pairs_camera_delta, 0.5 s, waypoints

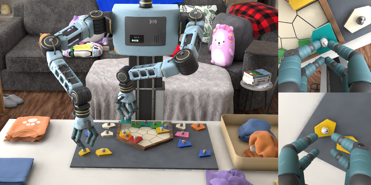R -232 222 1777, 4 94 33, 80 -23 55, 24, tips 19 -20 131, 19 20 131, -19 20 131, -19 -19 131. L -56 112 2028, 4 90 44, -85 -20 49, 10, tips 18 12 131, 19 -14 131, -19 -6 128, -19 6 128. Base. Camera 1755, 0 -92 -39

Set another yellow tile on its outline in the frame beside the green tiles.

R: position x=+1 y=+0 z=+0 rotation rx=-0.1 ry=+0.0 rz=+0.0 grip=+1 thumb thumb_x=+0 thumb_y=+0 thumb_z=+0 index index_x=+0 index_y=+0 index_z=+0 middle middle_x=+0 middle_y=+0 middle_z=+0 ring ring_x=+0 ring_y=+0 ring_z=+0 | L: position x=+0 y=+0 z=+0 rotation rx=+0.0 ry=-0.1 rz=+0.0 grip=-10 thumb thumb_x=+0 thumb_y=-11 thumb_z=-4 index index_x=+0 index_y=+17 index_z=-7 middle middle_x=+0 middle_y=+7 middle_z=-3 ring ring_x=+0 ring_y=-7 ring_z=-3 | base forward=+0 left=+0 turn_left=+0.0
